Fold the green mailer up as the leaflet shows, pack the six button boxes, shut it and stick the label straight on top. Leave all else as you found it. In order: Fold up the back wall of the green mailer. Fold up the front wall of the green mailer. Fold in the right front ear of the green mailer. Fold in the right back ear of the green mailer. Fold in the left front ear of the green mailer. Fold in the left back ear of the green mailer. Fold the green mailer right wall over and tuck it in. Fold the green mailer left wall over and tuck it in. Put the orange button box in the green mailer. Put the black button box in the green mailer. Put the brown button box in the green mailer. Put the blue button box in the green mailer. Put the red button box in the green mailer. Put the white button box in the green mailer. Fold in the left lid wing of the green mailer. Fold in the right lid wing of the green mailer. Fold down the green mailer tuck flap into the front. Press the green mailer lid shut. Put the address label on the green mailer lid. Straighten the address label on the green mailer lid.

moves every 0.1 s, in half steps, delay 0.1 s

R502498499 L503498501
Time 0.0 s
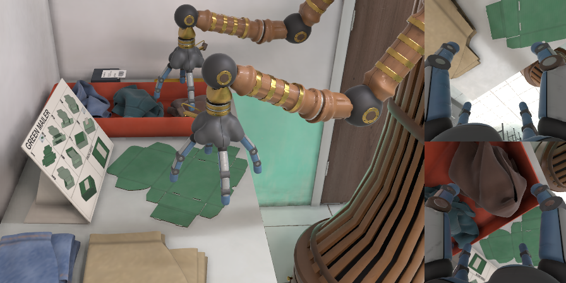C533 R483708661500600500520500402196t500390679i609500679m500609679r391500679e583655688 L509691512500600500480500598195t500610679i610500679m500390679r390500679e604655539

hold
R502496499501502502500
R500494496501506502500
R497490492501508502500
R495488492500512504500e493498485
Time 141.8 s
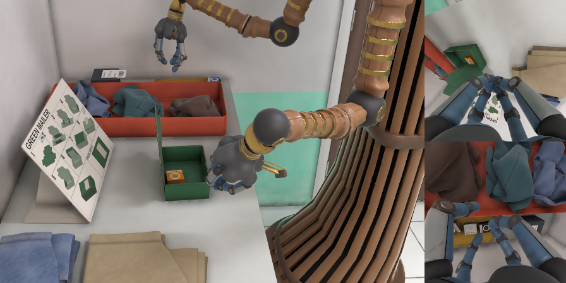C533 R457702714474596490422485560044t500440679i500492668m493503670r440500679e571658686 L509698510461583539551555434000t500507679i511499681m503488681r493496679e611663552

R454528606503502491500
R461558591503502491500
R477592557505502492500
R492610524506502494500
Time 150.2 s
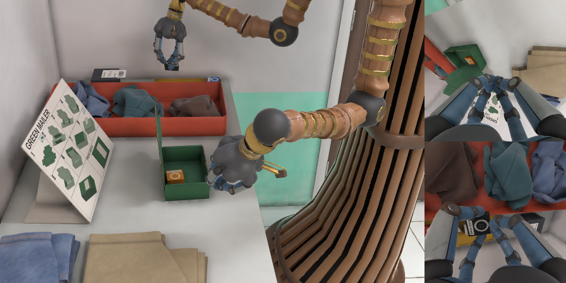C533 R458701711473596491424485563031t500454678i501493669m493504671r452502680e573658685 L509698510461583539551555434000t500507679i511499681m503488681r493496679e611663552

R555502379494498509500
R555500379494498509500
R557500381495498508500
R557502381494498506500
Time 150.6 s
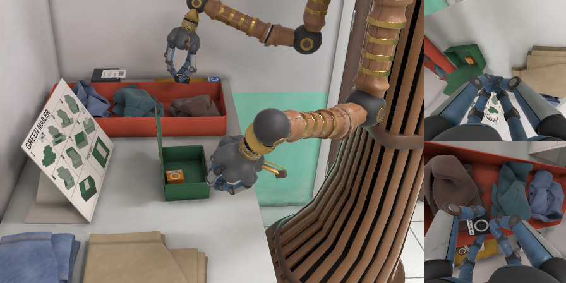C533 R470701684466593488425481564031t500454678i501493669m493504671r452502680e593663680 L509698510461583539551556434000t500507679i511499681m503488681r493496679e611663552

R550502378496500505500
R544504377497500502500
R536508375
R529510375495498496500
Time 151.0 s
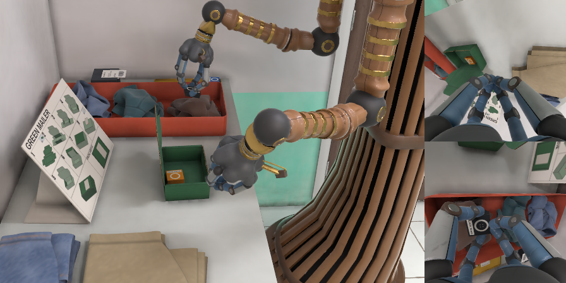C533 R481702656463592486426480564031t500454678i501493669m493504671r452502680e607663679 L509698510461583539551556434000t500507679i511499681m503488681r493496679e611663552

R524512375496498493500
R522514374497498492500
R521512373499498491500
R522512374499498491500
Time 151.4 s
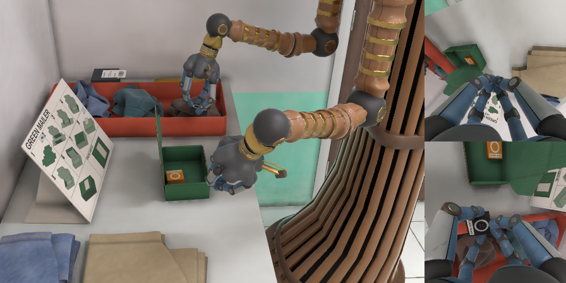C533 R486704631466593484425483564031t500454678i501493669m493504671r452502680e604663677 L509698510461583539551555434000t500507679i511499681m503488681r493496679e611663552

R522512374496498491500
R520514376496498491500
R511522376498498489500
R499532380498498489500
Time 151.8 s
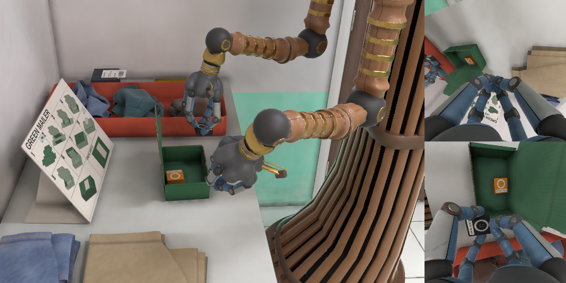C533 R491708602473595484423489563031t500454678i501493669m493504671r452502680e592662671 L509698510461583539551555434000t500507679i511499681m503488681r493496679e611663552

R477550394497498488500
R461566413497498488500
R459558440496498491500
R468540466497498492500
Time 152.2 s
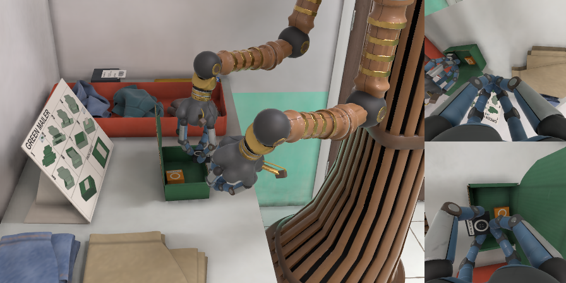C533 R488718577482597484422495563031t500454678i501493669m493504671r452502680e573657659 L509698510461583539551555434000t500507679i511499681m503488681r493496679e611663552

R484518486
hold
hold
hold
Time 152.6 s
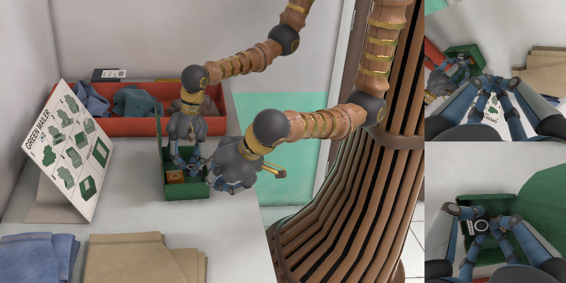C533 R483726569486598484422499562031t500454678i501493669m493504671r452502680e567654655 L509698510461583539551555434000t500507679i511499681m503488681r493496679e611663553

R499500503497500499500
hold
R501498502
hold
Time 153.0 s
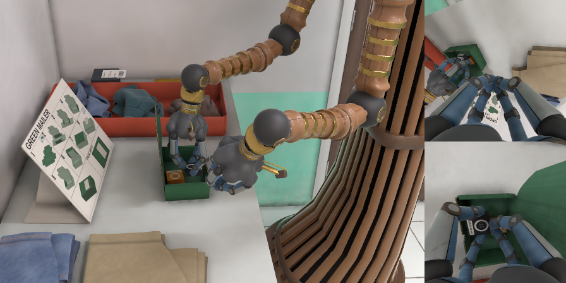C533 R483726569487598482422500562031t500454678i501493669m493504671r452502680e567654655 L509698510461583540551556434000t500507679i511499681m503488681r493496679e611663552

hold
hold
R502518503500502500500
R502538503500504500500
R504544502
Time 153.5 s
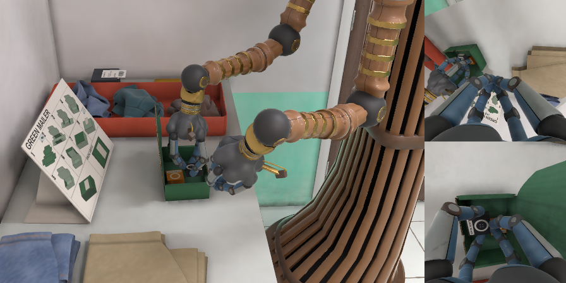C533 R483726569486597482422500562031t500454678i501493669m493504671r452502680e567654655 L509698510460583539551556434000t500507679i511499681m503488681r493496679e611663552

R504542502500502500500
R504534502
R502522503
R502510503
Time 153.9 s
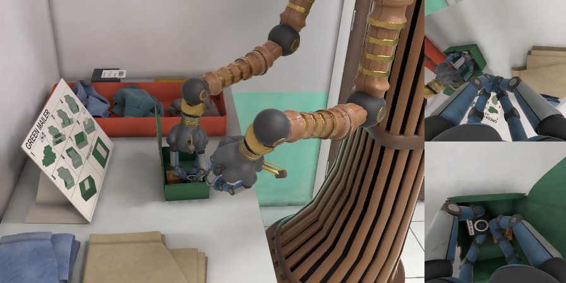C533 R483737570487598483423500564031t500454678i501493669m493504671r452502680e566654654 L509698510461583539551556434000t500507679i511499681m503488681r493496679e611663552

hold
hold
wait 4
R502498503
hold
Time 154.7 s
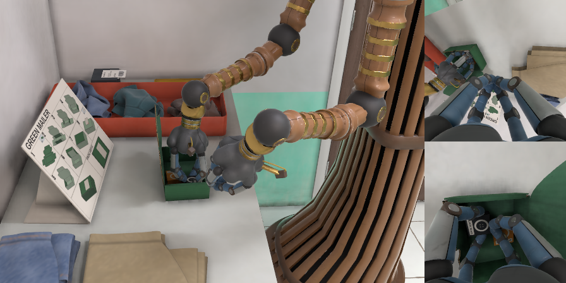C533 R483739570486598483423500564031t500454678i501493669m493504671r452502680e566654654 L509698510461583540551556434000t500507679i511499681m503488681r493496679e611663552

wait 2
Rt500485500r489500500
Rt500483500
Rt500483499
Rt500490500r491500500
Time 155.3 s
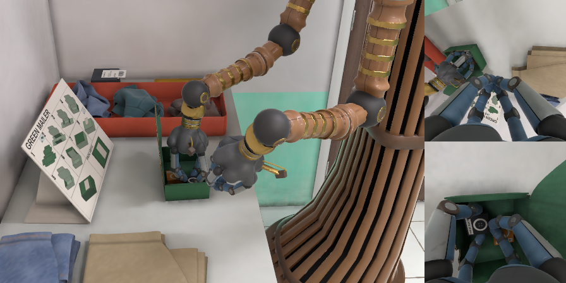C533 R483739570486598483423500564036t500448678i501492669m493504670r449502680e567654654 L509698510461583540551556434000t500507679i511499681m503488681r493496679e611663552

Rt500499501r496499500
R501498502t500505501r497498499
Rt500512501r499498499
Rt500505500r501498499
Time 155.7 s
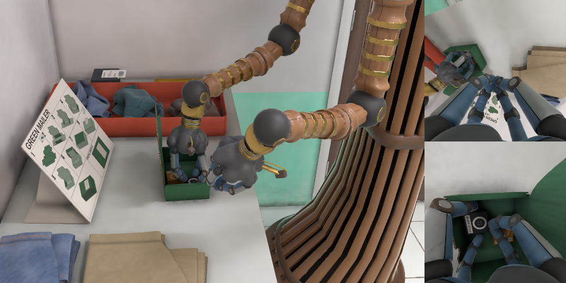C533 R483739570487598483423500564048t500436679i500492669m493503670r440502680e566654654 L509698510461583539551556434000t500507679i511499681m503488681r493496679e611663552

Rt500501500r501500500
Rt500496500
hold
hold
hold
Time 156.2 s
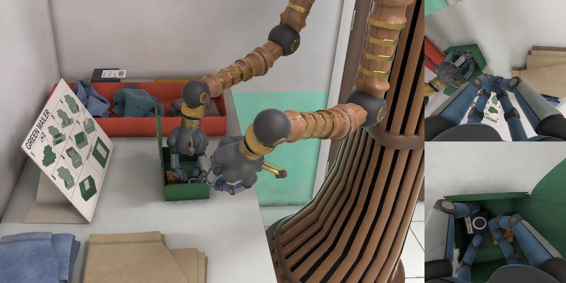C533 R483739570486598483423500564043t500441679i500492669m493503670r440500679e566654654 L509698510461583540551556434000t500507679i511499681m503488681r493496679e611663552

R507470503
R512438507499500503500
R527418528500500507500
R541410552501498509500
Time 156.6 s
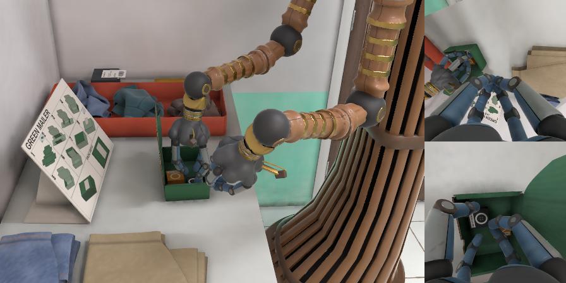C533 R485730571485597483423499564043t500441679i500492669m493503670r440500679e569655656 L509698510461583540551556434000t500507679i511499681m503488681r493496679e611663552

R541412576502496511500
R530422595503496512500
R513444613505496511500
R497468625506494510500
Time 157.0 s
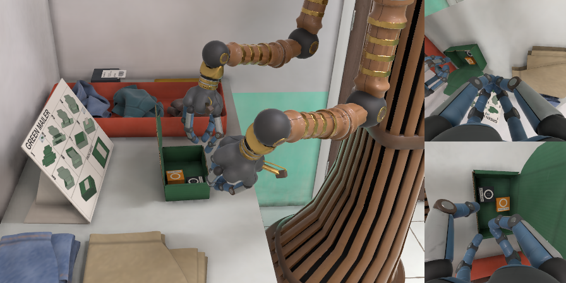C533 R492713586477596482422493562043t500441679i500492669m493503670r440500679e585661666 L509698510460583540551556434000t500507679i511499681m503488681r493496679e611663552

R487484632506494510500
R484490634506494510500
R481490633508494512500
R481490633508494512500
